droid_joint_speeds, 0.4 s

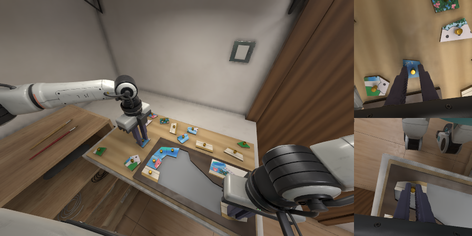R joints 131 23 -132 141 -79 48 102, 261 -121 41, 0 0 -100, 5 100 0, 11. L joints 91 55 -95 109 -91 86 -51, 437 254 35, 0 0 -100, 97 -26 0, 24. Torso joints 350. Base. Camera 151 20 466, 72 18 -67, 24 -97 0

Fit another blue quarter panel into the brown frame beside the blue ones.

[0.00, 0.00, 0.00, 0.00, 0.00, 0.00, 0.00, 0.82, 0.00, 0.00, 0.00, 0.00, 0.00, 0.00, 0.00, 1.00, 0.000, 0.000, 0.000, 0.000]
